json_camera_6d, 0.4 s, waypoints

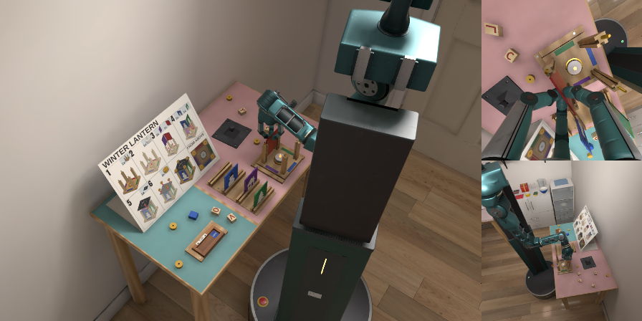R 113 -93 1801, 6 66 75, -11 75 -65, 0, tips 0 -6 151, 9 5 153, -6 3 151. Base. Camera 1469, 1 -63 -78
{"arm": {"position": [0.113, -0.093, 1.801], "rotation": [0.992, 0.046, -0.114, -0.109, 0.754, -0.648], "gripper": 0.000, "thumb": [0.000, -0.006, 0.151], "index": [0.009, 0.005, 0.153], "middle": [-0.006, 0.003, 0.151]}, "base": [0.000, 0.000, 0.000]}

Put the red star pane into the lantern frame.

{"arm": {"position": [0.113, -0.079, 1.818], "rotation": [0.993, 0.048, -0.112, -0.109, 0.756, -0.646], "gripper": 0.006, "thumb": [0.000, 0.007, 0.144], "index": [-0.011, -0.006, 0.138], "middle": [0.012, -0.007, 0.138]}, "base": [0.000, 0.000, 0.000]}
